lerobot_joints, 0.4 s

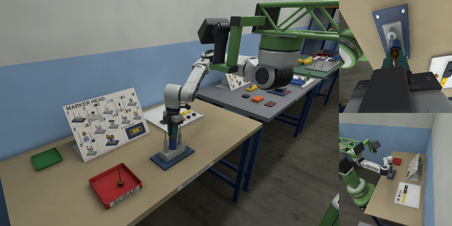R joints 10 91 -110 132 76 -75 25, 609 287 935, 0 0 -100, 99 16 0, 19. Torso joints 464. Base. Camera -83 773 1484, 74 -50 -45, -56 -83 0
{"j1.pos": 10.1, "j2.pos": 90.6, "j3.pos": -110.4, "j4.pos": 132.5, "j5.pos": 76.2, "j6.pos": -74.7, "j7.pos": 25.2, "grip.pos": 20, "t1.pos": 463.5, "forward.pos": 0.0, "left.pos": 0.0, "turn_left.pos": 0.0}

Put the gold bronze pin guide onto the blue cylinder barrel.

{"j1.pos": 10.2, "j2.pos": 90.6, "j3.pos": -110.5, "j4.pos": 132.4, "j5.pos": 76.2, "j6.pos": -74.7, "j7.pos": 25.0, "grip.pos": 60, "t1.pos": 463.5, "forward.pos": 0.0, "left.pos": -0.1, "turn_left.pos": 0.0}
